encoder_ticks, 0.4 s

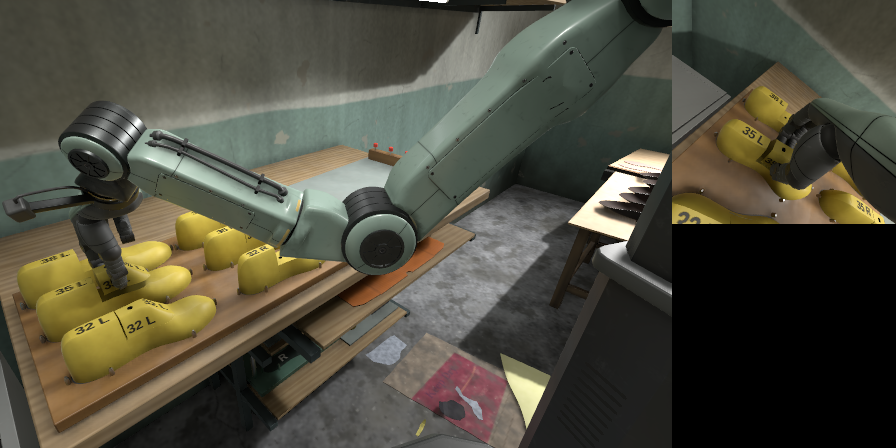R joints -78 35 83 -27 -94 43, 300 640 91, -3 -1 -100, 89 45 -3, 32, tips 19 29 148, 30 79 150, 9 82 150, -13 51 68. Torso joints 662. Base. Camera -256 448 444, 83 -28 -48, -31 -95 2
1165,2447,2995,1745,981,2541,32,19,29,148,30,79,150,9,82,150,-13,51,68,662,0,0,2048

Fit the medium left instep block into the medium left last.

1164,2448,2979,1744,994,2549,17,21,52,142,30,67,147,8,69,145,-13,50,68,662,0,0,2048
